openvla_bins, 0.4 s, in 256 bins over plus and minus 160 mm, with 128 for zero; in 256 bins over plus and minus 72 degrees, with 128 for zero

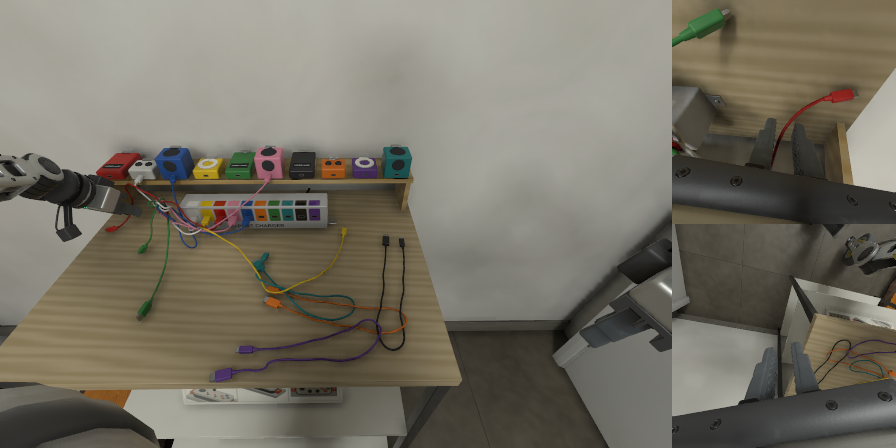R 300 119 330, -8 62 78, -90 30 -33, 19. L -491 -31 705, 13 24 96, -97 -16 17, 20. Base. Head 25 42. Camera 503, 0 -74 -67

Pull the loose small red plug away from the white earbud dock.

128 128 128 128 128 128 44 129 128 130 128 128 128 46 128 128 128 128 128
